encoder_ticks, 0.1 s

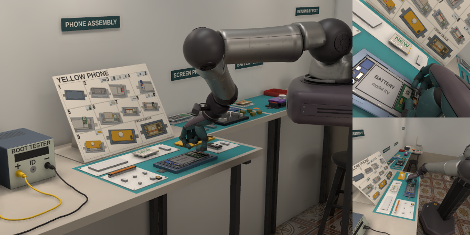R joints -36 91 -57 119 152 51 -86, 462 -143 24, 0 0 -100, 89 -46 0, 13, tips 17 27 106, 18 66 108, 7 43 74, -10 40 66, -22 39 59. Torso joints 830. Camera 58 1382 525, 28 -93 -24, -96 -29 0
1643,3084,1402,3404,3773,2629,1068,13,17,27,106,18,66,108,7,43,74,-10,40,66,-22,39,59,830

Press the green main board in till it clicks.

1634,3068,1394,3428,3762,2637,1066,13,17,27,106,18,66,107,7,43,74,-10,41,66,-22,39,59,830
